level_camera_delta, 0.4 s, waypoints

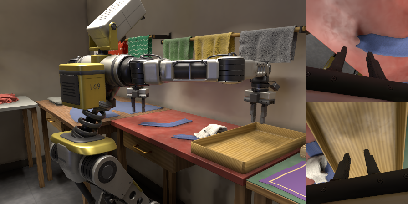R 430 265 988, 0 100 0, 57 0 -82, 32. L -85 288 1322, 0 100 0, 94 0 -35, 45. Base. Camera 1130, 0 18 98, 100 2 0

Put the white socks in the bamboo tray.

R516530492500498500500 L500500500500500500500 B500500500
